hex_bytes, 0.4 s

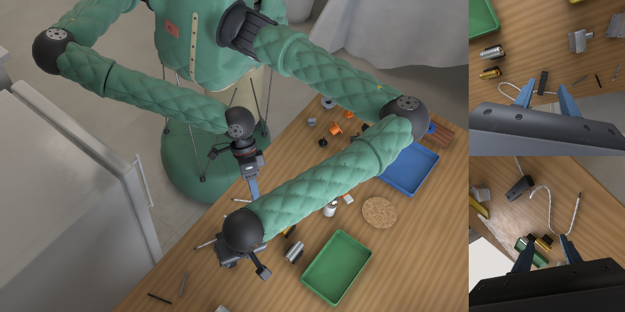R 60 1183 650, 22 85 -47, -11 50 86, 50. L 13 1142 442, -4 99 10, -92 0 -38, 46. Camera 2092, 0 84 54, 100 0 0

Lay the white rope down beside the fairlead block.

82A7B66028008008008AC800801800800800800953
